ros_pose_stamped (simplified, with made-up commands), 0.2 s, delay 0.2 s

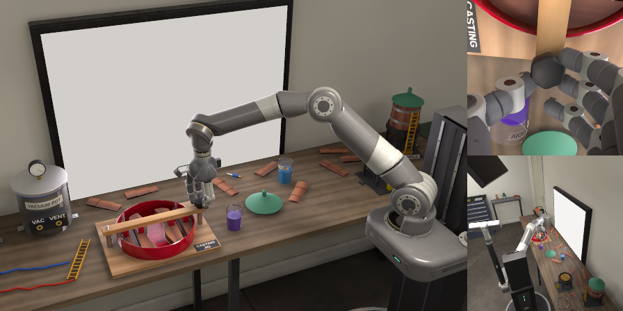R 587 -426 117, 0 0 -100, 3 -100 0, 21, tips 0 -21 175, 30 22 178, 0 24 178, -30 10 174. Base. Camera 1120 1041 1226, -35 -79 -51, -92 40 1
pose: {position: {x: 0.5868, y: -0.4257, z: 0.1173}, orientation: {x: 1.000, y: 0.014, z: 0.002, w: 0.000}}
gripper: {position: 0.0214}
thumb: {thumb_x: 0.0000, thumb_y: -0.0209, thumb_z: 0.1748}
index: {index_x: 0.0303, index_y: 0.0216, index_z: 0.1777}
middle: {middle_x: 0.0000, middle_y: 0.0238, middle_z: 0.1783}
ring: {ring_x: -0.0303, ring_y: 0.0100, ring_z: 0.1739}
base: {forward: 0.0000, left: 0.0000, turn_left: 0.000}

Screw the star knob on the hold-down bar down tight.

pose: {position: {x: 0.5903, y: -0.4237, z: 0.1160}, orientation: {x: 0.998, y: -0.070, z: -0.001, w: 0.001}}
gripper: {position: 0.0046}
thumb: {thumb_x: 0.0000, thumb_y: -0.0018, thumb_z: 0.1667}
index: {index_x: 0.0303, index_y: 0.0087, index_z: 0.1737}
middle: {middle_x: 0.0000, middle_y: 0.0093, middle_z: 0.1732}
ring: {ring_x: -0.0303, ring_y: 0.0102, ring_z: 0.1739}
base: {forward: 0.0001, left: 0.0000, turn_left: 0.001}
